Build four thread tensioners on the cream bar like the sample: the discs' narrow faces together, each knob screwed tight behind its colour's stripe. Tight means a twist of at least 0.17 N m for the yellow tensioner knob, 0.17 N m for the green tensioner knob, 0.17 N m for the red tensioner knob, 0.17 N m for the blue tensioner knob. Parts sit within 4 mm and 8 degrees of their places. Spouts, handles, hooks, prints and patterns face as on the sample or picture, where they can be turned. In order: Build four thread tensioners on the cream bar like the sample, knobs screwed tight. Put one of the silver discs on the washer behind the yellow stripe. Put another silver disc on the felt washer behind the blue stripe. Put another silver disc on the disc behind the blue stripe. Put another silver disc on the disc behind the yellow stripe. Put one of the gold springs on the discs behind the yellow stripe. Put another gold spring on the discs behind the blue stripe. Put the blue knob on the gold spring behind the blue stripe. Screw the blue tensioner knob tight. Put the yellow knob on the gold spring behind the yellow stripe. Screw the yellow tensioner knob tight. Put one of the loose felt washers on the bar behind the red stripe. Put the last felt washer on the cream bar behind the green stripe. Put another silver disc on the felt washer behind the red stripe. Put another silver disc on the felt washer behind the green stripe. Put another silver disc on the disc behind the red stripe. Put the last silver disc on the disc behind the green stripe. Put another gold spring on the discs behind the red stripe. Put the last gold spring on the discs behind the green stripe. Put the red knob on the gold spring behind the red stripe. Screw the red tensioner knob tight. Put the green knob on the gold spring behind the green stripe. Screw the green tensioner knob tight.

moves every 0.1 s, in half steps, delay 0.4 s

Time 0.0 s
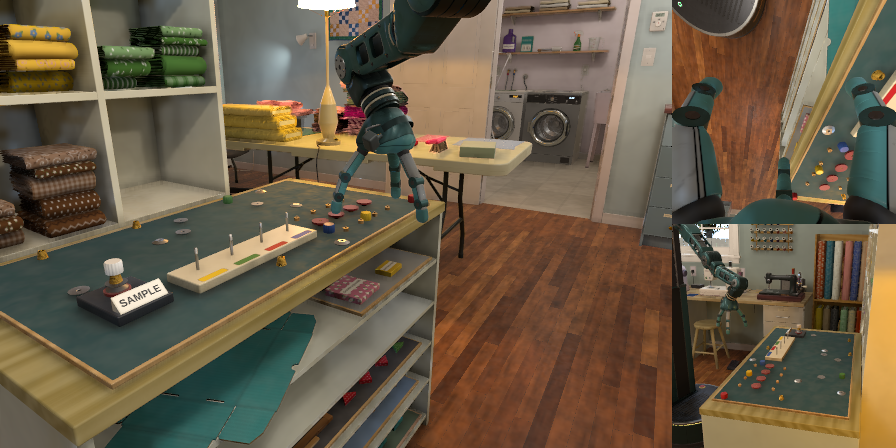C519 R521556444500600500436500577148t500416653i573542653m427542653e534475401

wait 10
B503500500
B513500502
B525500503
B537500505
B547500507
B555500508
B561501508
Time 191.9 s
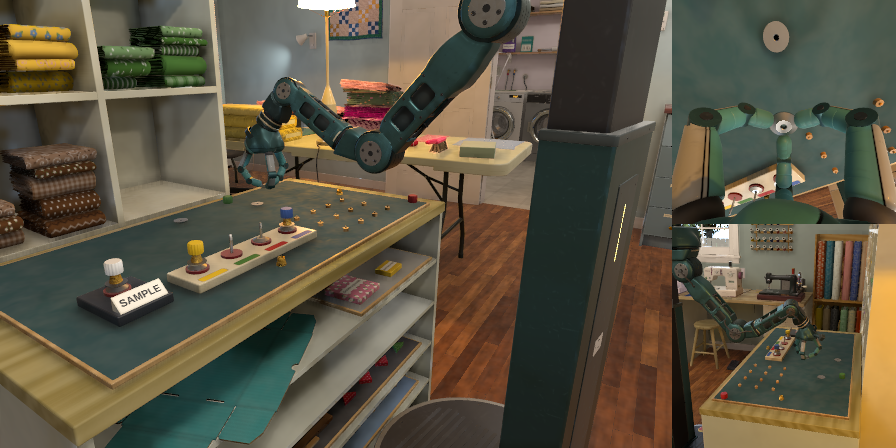C519 R455572535500600501599501487027t500478636i519511636m481511636e524544504

R495496393500476500500
R494496395498476501500
R494498395497476499500
R494498395499474498500
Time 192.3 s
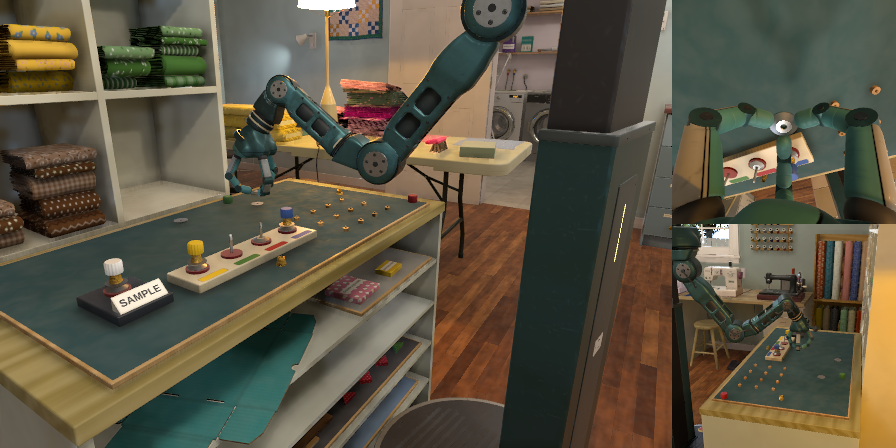C519 R453571512500600501600500505027t500478636i519511636m481511636e524547494

R494500395500474500500
R493500397498476501500
R493502402498476501500
R494502411500478500500
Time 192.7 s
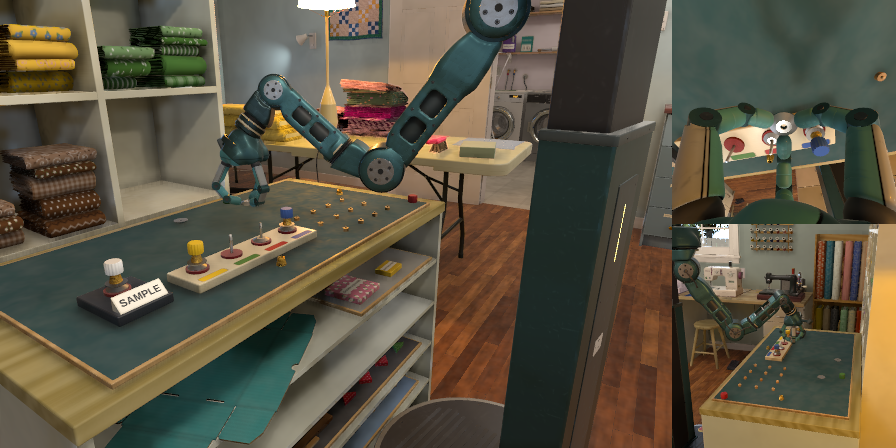C519 R452570488500600500597500524027t500478636i519511636m481511636e524549484

R495506427500484500500
R496510446497488499500
R498514471497492499500
R500518488
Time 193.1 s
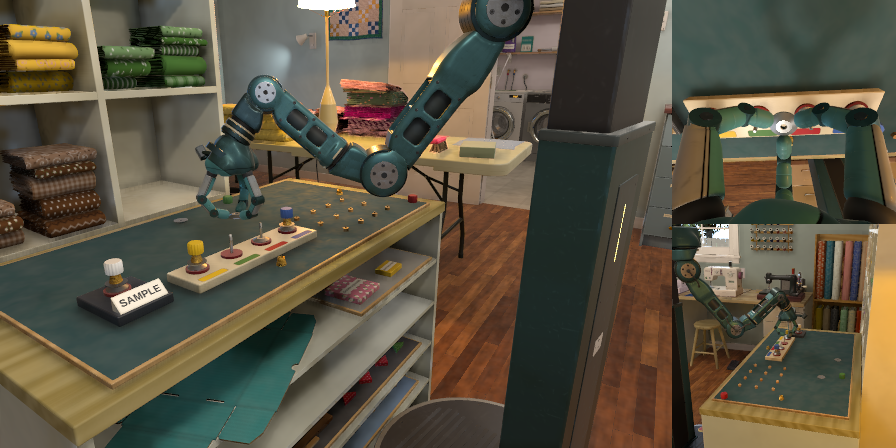C519 R451570466500600501591500541027t500478636i519511636m481511636e522549475

R501512497
hold
hold
hold
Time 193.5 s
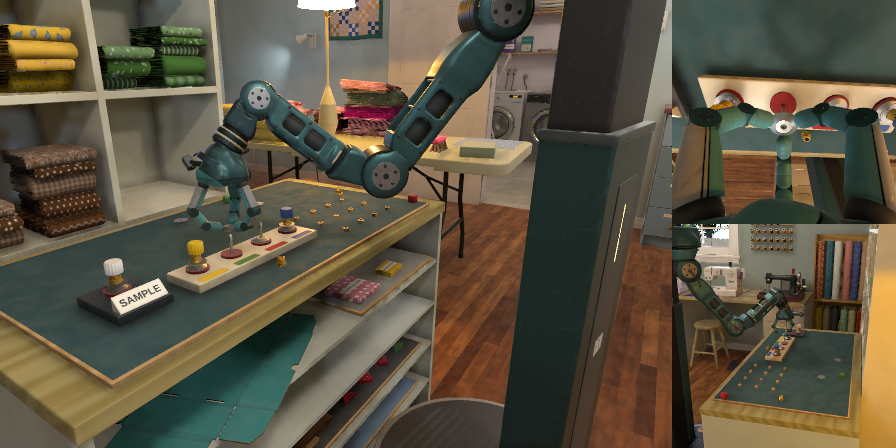C519 R450573456500600500587500549027t500478636i519511636m481511636e522548470

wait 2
R501504502
R501506502
R501508502
R500512500
R500518500
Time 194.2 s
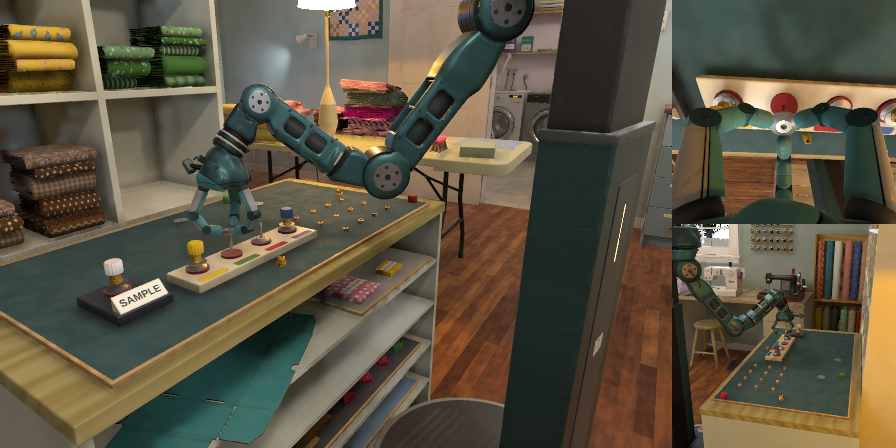C519 R450574456500600500587500549027t500478636i519511636m481511636e522548470

R500520500
R500524500
R500528500
R500524500
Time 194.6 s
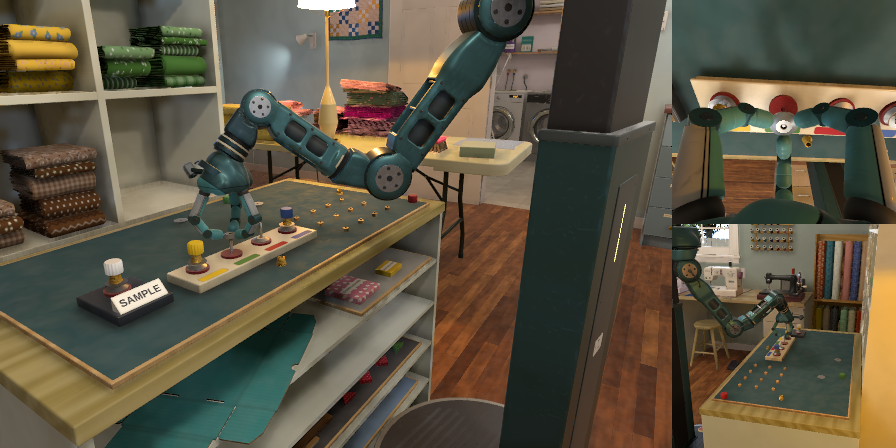C519 R450576456500600500587500549027t500478636i519511636m481511636e523549470

R500518500t500502499i494496496m505496497
R500512500t500501500i498499499m502499499
R500508500t500499500i501500500m499500500
Rt500498500i501501500m499501500
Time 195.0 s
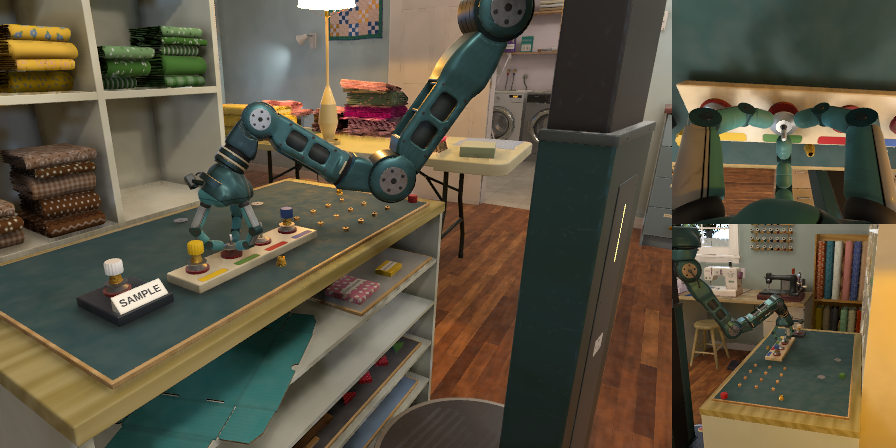C519 R450582456500600500587500549027t500478636i519511636m481511636e525550471

Rt500497500i502501500m498501500
Rt500497500i503502500m497502500
Rt500496500i504502500m496502500
Ri504502500m496502500
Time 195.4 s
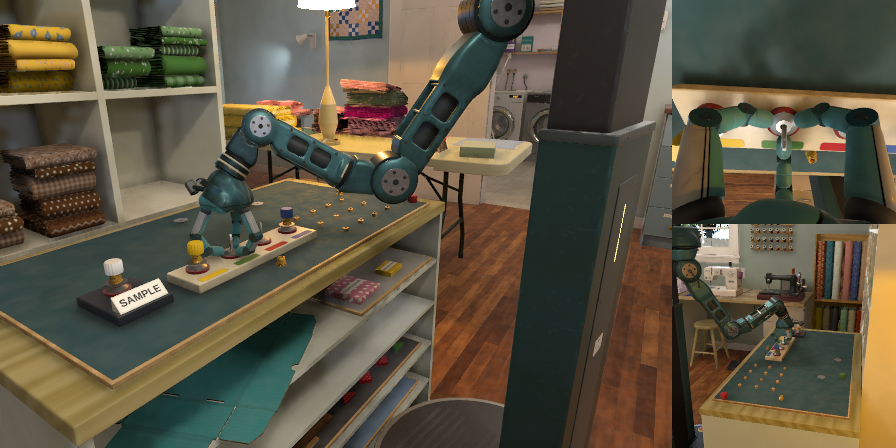C519 R450584456500600500587500549028t500477636i519511636m481511636e526551471

R500494500t500497500i505503500m496502500
R500480500t500493502i508504503m493504503
R496464505501502502500t500491508i511506511m489506511
R486448516499504503500t500487514i511507514m488507514
R471442533497508507500
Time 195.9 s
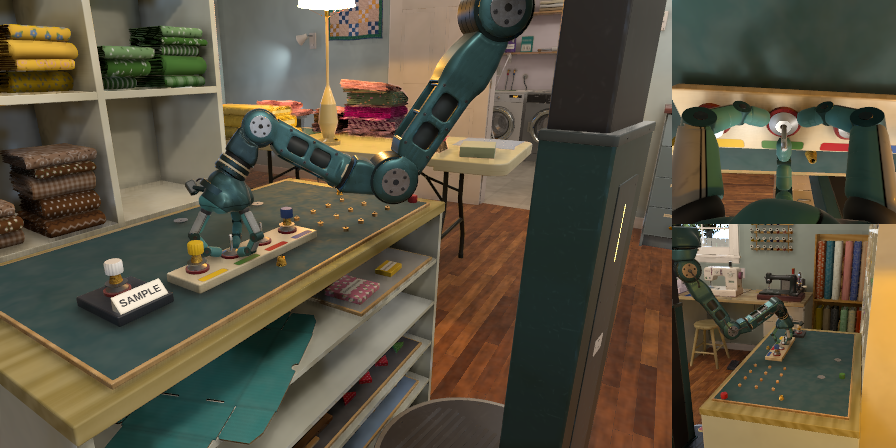C519 R450584456500600500587500549036t500473636i523513636m477513636e526551471

R454454554493516512500i504502505m496502505
R442472569493520514500
R437490576493520514500i500500501m500500501
R436500577494518516500t500499500
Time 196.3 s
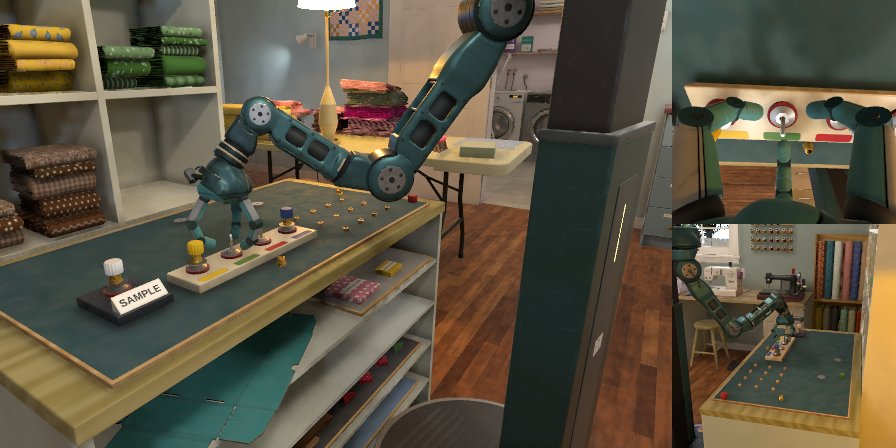C519 R449577457499600500588501547060t500463644i534520646m466520646e524549471

R433502577494518516500
R434502579495518518500
R436504577493516519500
R435506576493516519500
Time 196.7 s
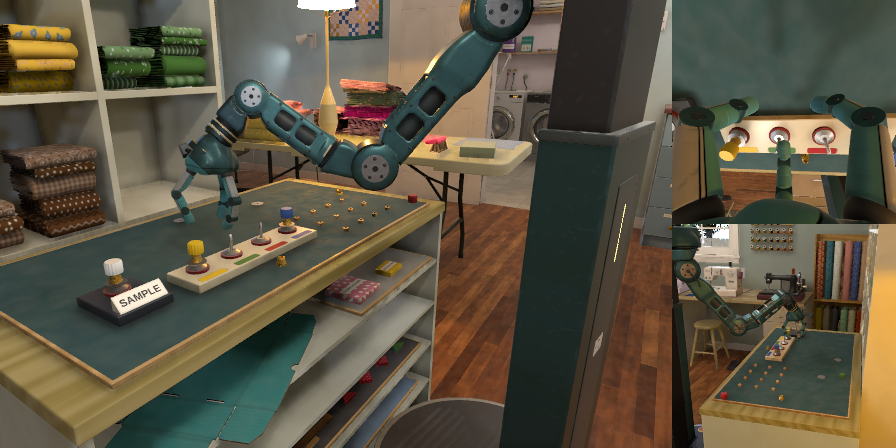C519 R437570471489599495593512535070t500458651i538522651m462522651e518545477

R435508576496516519500
R436512575498514518500
R439516571496512517500
R444520565498510516500
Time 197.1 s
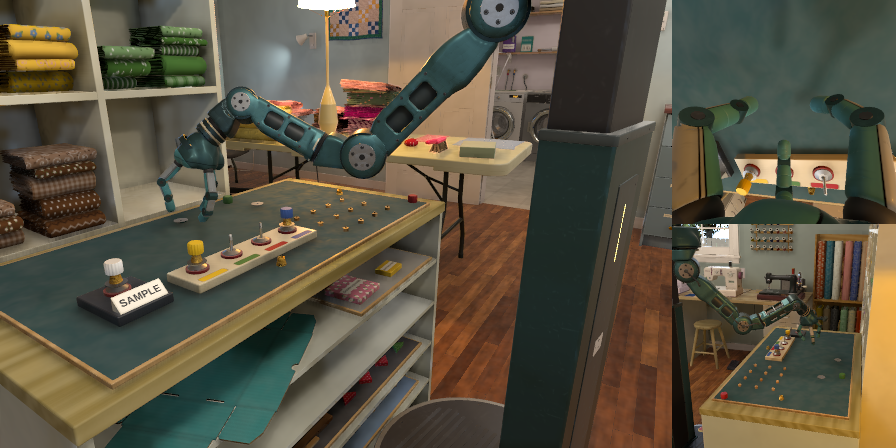C519 R422571488476597492594525522070t500457651i537522651m462522651e514541485

R456524550499508513500
R470528534499504510500
R483528518499502506500
R494522506
